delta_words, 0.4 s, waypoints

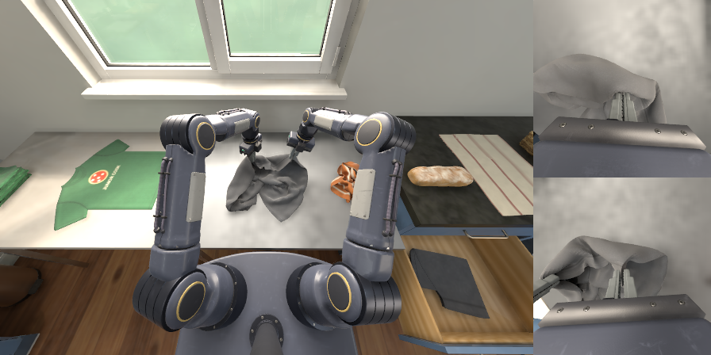R 122 636 564, -26 97 -1, 96 25 -13, 6. L -68 646 559, 0 100 0, 50 0 86, 2. Base. Head 0 55. Camera 1111, 0 82 57, 100 0 0

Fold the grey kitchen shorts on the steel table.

R right 2 up 12 near 2 tipaway 2 ccw 7 tipright 5 open 2 L left 29 up 22 away 4 cw 14 close 2 E499500
